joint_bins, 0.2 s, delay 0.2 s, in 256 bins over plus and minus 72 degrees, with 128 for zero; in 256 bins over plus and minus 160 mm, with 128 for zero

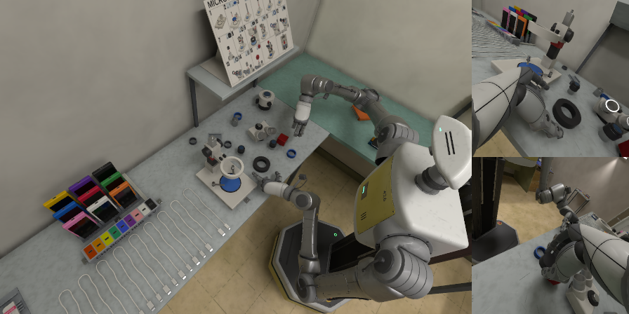R joints 6 68 9 129 113 -89 -45, 409 -350 104, -3 6 -100, -2 100 6, 28, tips 15 28 134, 26 72 135, 6 72 135, -11 47 60. L joints 14 12 -61 123 -30 -72 119, 495 -88 49, 40 -77 -50, -89 -46 -1, 64, tips 10 4 134, 16 -106 135, 7 -47 80, -11 -44 71. Torso joints 684. Base. Camera 501 492 995, 13 -54 -83, -94 -34 7

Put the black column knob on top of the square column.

142 125 118 127 120 132 143 31 128 128 128 128 128 128 128 128 128 128 128 128 128 128 128 128 128 128 128 157 128 128 128 128 128 128 128 128 128 128 128 128 128 128 128 128
